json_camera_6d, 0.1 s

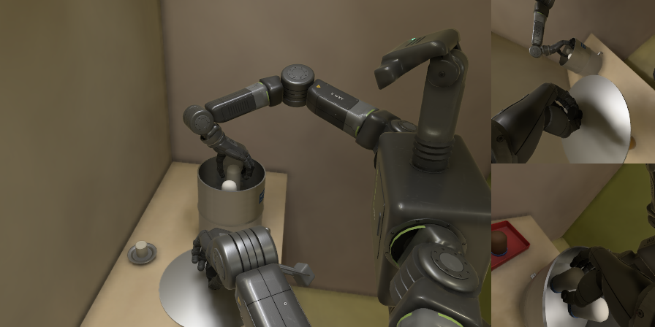R -37 30 1152, -4 84 54, 97 -9 21, 51, tips 15 14 124, 21 80 126, 4 80 126, -12 80 122, -27 81 109. L -57 207 691, -37 74 57, -2 61 -80, 18, tips 14 -32 124, 22 -64 126, 4 -66 125, -12 -60 122, -28 -63 110. Base. Camera 854, 4 -84 -54
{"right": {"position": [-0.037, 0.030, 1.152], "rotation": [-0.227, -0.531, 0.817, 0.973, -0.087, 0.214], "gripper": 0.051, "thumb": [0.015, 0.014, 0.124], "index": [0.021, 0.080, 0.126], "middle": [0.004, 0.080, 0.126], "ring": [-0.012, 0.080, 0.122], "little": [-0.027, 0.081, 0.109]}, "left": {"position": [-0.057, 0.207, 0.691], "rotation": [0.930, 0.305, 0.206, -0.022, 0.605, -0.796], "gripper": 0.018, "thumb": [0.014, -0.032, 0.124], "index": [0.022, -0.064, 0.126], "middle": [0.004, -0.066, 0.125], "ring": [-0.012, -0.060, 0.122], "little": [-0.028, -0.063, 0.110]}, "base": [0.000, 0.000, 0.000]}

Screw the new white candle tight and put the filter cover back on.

{"right": {"position": [-0.037, 0.029, 1.153], "rotation": [-0.252, -0.528, 0.811, 0.967, -0.102, 0.234], "gripper": 0.044, "thumb": [0.015, 0.019, 0.124], "index": [0.021, 0.075, 0.126], "middle": [0.004, 0.075, 0.126], "ring": [-0.012, 0.076, 0.122], "little": [-0.028, 0.077, 0.109]}, "left": {"position": [-0.056, 0.206, 0.691], "rotation": [0.930, 0.305, 0.206, -0.022, 0.606, -0.795], "gripper": 0.003, "thumb": [0.015, -0.043, 0.121], "index": [0.021, -0.054, 0.123], "middle": [0.004, -0.063, 0.124], "ring": [-0.012, -0.060, 0.122], "little": [-0.028, -0.063, 0.110]}, "base": [0.000, 0.000, 0.000]}
